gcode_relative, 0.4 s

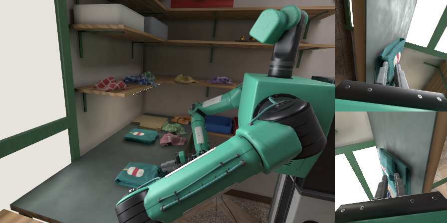R 466 -82 845, 92 22 -33, -33 -4 -94, 17. L 446 42 845, 93 -15 -33, 34 1 94, 17. Base. Camera 244 720 1387, 25 -93 -28, -96 -28 5

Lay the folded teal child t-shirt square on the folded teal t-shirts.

T1 G91 G1 X-30.6 Y-2.0 Z17.5 A-0.8 B6.3 C-1.5 S19.9
T2 G91 G1 X-23.6 Y2.5 Z16.9 A-0.1 B6.1 C0.0 S19.9
